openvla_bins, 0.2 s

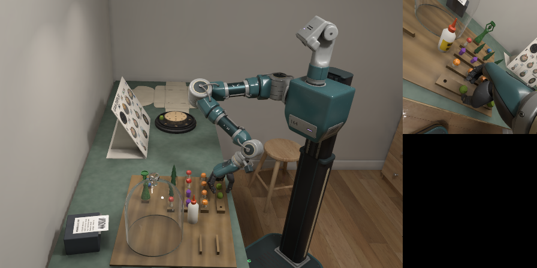R 79 227 1451, -6 87 49, -100 -6 0, 38, tips 15 20 125, 24 73 125, 7 73 126, -10 40 66, -21 39 60. Base. Camera 965, 6 -87 -49

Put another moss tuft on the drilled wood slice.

127 136 133 128 128 128 80 128 129 128 128 128 128 128 128 128 128 128 128 128 128 128 128 128 128
